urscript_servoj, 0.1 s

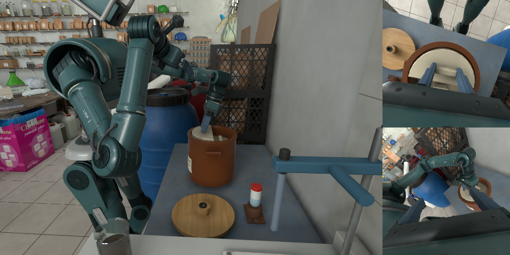R joints 40 41 3 139 -77 89 23, 322 -125 490, 25 85 -46, 84 -43 -33, 110. L joints 80 12 -85 81 -84 98 -110, 419 3 235, -31 0 -95, 0 100 0, 48. Torso joints 470. Base. Camera 394 -862 542, -3 94 -33, 100 3 -1
servoj([0.7025, 0.7083, 0.0598, 2.4237, -1.3374, 1.5516, 0.3997]) # right
rq_move(0) # right
servoj([1.3887, 0.2108, -1.4816, 1.4078, -1.4619, 1.7050, -1.9266]) # left
rq_move(144) # left
set_torso([0.470])
set_base([0.000, 0.000, 0.0000])

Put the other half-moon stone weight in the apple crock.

servoj([0.7012, 0.7087, 0.0615, 2.4252, -1.3367, 1.5515, 0.3999]) # right
servoj([1.3557, 0.2119, -1.5028, 1.4069, -1.4898, 1.6724, -1.9334]) # left
rq_move(167) # left
